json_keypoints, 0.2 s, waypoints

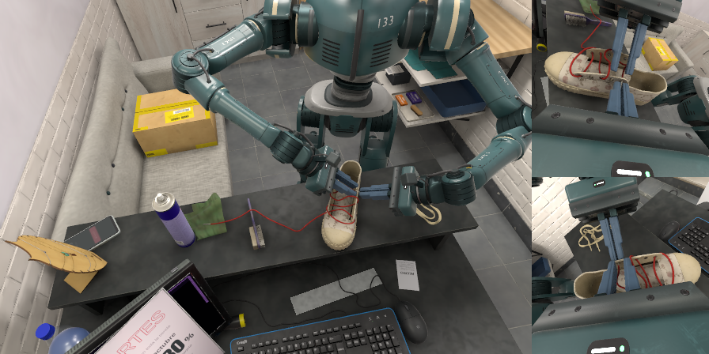R 441 22 92, 0 76 -65, 98 -11 -14, 14. L 438 60 75, -16 -86 -49, -98 10 15, 2. Base. Camera 951 -30 785, -59 -19 -79, -20 98 -9
{"right": {"points": [441.8, -69.2, 169.9, 424.7, 24.3, 94.8, 457.9, 20.5, 90.1]}, "left": {"points": [457.5, 162.8, 133.3, 427.0, 60.9, 76.6, 449.0, 58.7, 73.2]}, "base": [0.0, 0.0, 0.000]}

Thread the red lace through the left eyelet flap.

{"right": {"points": [460.2, -62.0, 176.9, 443.1, 31.5, 101.8, 476.3, 27.8, 97.1]}, "left": {"points": [457.5, 162.8, 133.4, 428.1, 60.8, 76.5, 447.8, 58.8, 73.4]}}
